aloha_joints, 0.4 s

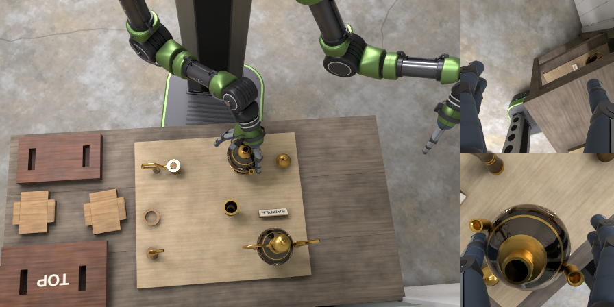R joints -55 4 109 -17 -70 170, 416 118 104, 31 -20 -93, -55 -84 0, 126, tips 0 -76 145, 12 74 146, -12 74 147. L joints 73 23 95 44 -110 98, 304 701 162, 5 12 -99, 91 -42 0, 126, tips 0 75 145, 12 -74 147, -12 -74 147. Torso joints 666. Base. Camera 769 84 1388, -27 1 -96, -7 100 3
[1.276, 0.406, 1.653, 0.766, -1.926, 1.707, 1.00, 0.000, 0.075, 0.145, 0.012, -0.074, 0.147, -0.012, -0.074, 0.147, -0.963, 0.067, 1.895, -0.289, -1.230, 2.963, 1.00, 0.000, -0.076, 0.145, 0.012, 0.074, 0.146, -0.012, 0.074, 0.147, 0.666, 0.000, 0.000, 0.000]

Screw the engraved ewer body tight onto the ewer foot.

[1.276, 0.406, 1.652, 0.766, -1.926, 1.707, 1.00, 0.000, 0.075, 0.145, 0.012, -0.074, 0.147, -0.012, -0.074, 0.147, -0.967, 0.067, 1.893, -0.204, -1.204, 2.849, 1.00, 0.000, -0.070, 0.147, 0.012, 0.074, 0.146, -0.012, 0.073, 0.146, 0.666, 0.000, 0.000, 0.000]
